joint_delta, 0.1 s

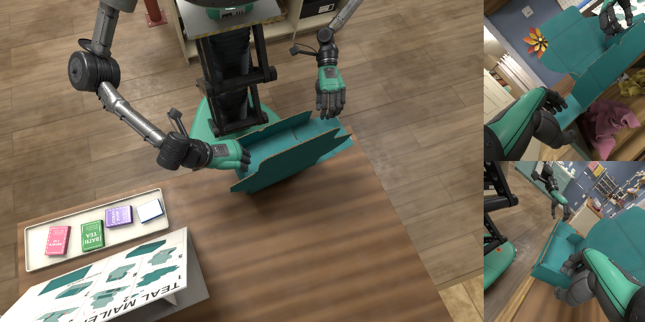R joints 28 40 -29 101 83 -80 -59, 424 -136 886, 0 8 -100, 0 100 8, 29, tips 15 24 124, 20 69 126, 4 68 123, -12 70 122, -27 72 109. L joints -16 75 -46 129 -64 -44 115, 326 203 822, 51 -14 -85, -82 21 -53, 46, tips 15 -16 124, 21 -77 125, 4 -78 125, -13 -78 121, -27 -80 109. Torso joints 306. Base. Camera 700 -198 1598, -35 12 -93, 32 95 1

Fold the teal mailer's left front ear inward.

R497495493484493504488502t500500500i501501500m500502503r500500500l500500500 L485454486503506447459501t500500500i500500500m500501500r500499500l500499500
